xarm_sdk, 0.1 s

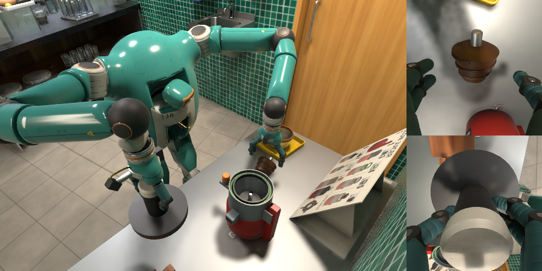R 476 -290 321, 0 1 -100, -99 -10 0, 43, tips 0 -30 145, 12 30 146, -12 30 146. L 448 194 95, -1 0 -100, 98 18 -1, 105, tips 0 62 145, 12 -60 147, -12 -60 147. Base. Camera 827 -401 802, -60 46 -65, 64 76 -6
right.set_servo_cartesian([476.1, -290.2, 321.1, -179.9, 0.3, -84.1])
right.set_gripper_position(287)
right.move_thumb(0.0, -29.6, 144.7)
right.move_index(11.5, 29.8, 146.3)
right.move_middle(-11.5, 30.2, 146.4)
left.set_servo_cartesian([448.4, 194.5, 94.6, -179.5, -0.1, 100.2])
left.set_gripper_position(707)
left.move_thumb(0.0, 61.7, 145.5)
left.move_index(11.5, -60.4, 146.9)
left.move_middle(-11.5, -60.4, 146.8)
base.move(0.0, 0.0, 0.0)

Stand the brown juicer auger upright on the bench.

right.set_servo_cartesian([475.9, -290.1, 322.1, -179.9, 0.3, -84.1])
right.set_gripper_position(188)
right.move_thumb(0.0, 2.5, 131.7)
right.move_index(11.5, 1.1, 135.5)
right.move_middle(-11.5, 2.7, 137.4)
left.set_servo_cartesian([449.3, 194.1, 73.9, -179.6, -0.1, 100.2])
left.set_gripper_position(709)
left.move_thumb(0.0, 61.9, 145.4)
left.move_index(11.5, -59.9, 146.7)
left.move_middle(-11.5, -59.9, 146.6)
